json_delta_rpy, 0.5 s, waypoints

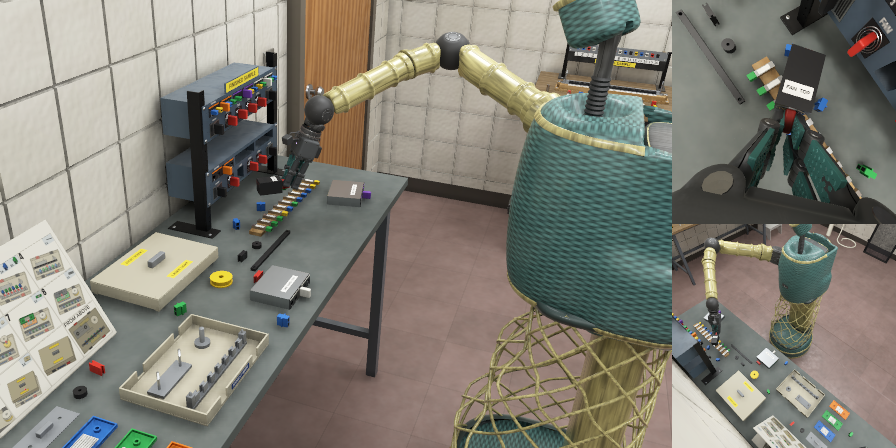R 855 -93 1006, 28 24 -93, 64 -76 0, 11. Base. Camera 83 1638 1851, 30 -83 -46, -93 -35 4

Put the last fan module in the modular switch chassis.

{"arm": {"position": {"x": 47.7, "y": -22.4, "z": -0.6}, "rotation": {"roll": -0.4, "pitch": -0.7, "yaw": -33.9}, "grip": 0.00}, "base": {"forward": 0.1, "left": 0.0, "turn_left": 0.0}}
